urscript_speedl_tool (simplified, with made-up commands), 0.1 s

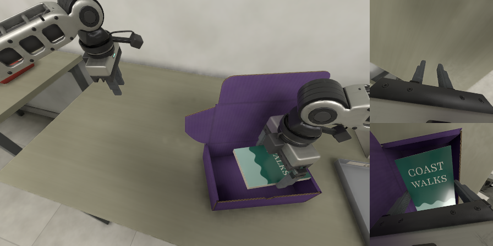R 220 401 207, 0 100 0, 16 0 -99, 104. L -194 314 406, 0 99 17, 0 17 -99, 30. Base. Head 0 50. Camera 515, 0 76 65, 100 0 0

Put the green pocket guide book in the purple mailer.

right: speedl(in_tool([-0.030, -0.020, 0.171, -0.01, -0.02, 0.13]), a=5)
right: rq_move(37)
left: speedl(in_tool([0.000, 0.000, 0.000, 0.00, 0.00, 0.00]), a=5)
left: rq_move(186)
set_base([0.000, 0.000, 0.00])
set_head([0.00, 0.00])
